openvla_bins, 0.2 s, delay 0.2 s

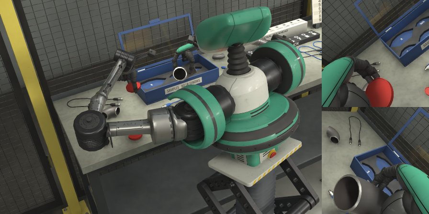R 101 -164 1682, 1 90 43, -80 -25 54, 53, tips 14 14 124, 24 81 126, 6 82 125, -10 43 56, -22 42 51. L -111 -87 1544, 17 76 63, 31 57 -77, 54, tips 15 -13 124, 24 -81 125, 6 -82 125, -10 -42 56, -22 -42 51. Base. Camera 977, -11 -83 -55

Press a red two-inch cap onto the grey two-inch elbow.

111 140 125 109 149 156 100 128 128 128 128 128 128 128 128 128 128 128 128 128 128 128 139 113 142 141 128 119 103 128 128 128 128 128 128 128 128 128 128 128 128 128 128 128 128 128 128
